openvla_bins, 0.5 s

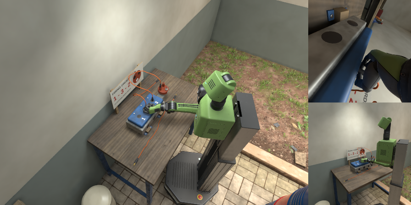R -75 26 1561, -75 -40 53, -65 58 -48, 4, tips 18 34 105, 19 60 108, 6 46 62, -10 43 56. Base. Camera 1389, 1 -62 -78

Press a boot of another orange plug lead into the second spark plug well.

128 128 128 128 128 128 46 127 121 129 127 136 128 128 127 133 128 127 132 128 128 128
